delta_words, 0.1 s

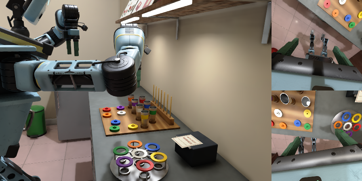R -25 193 874, 1 100 0, 57 -1 -82, 110. L -338 92 1122, 0 100 0, 56 0 -83, 110. Base. Camera 456, 0 26 97, 100 -1 0

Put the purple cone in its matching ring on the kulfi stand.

R away 1 tipaway 0 L away 1 tipaway 0 B515534500
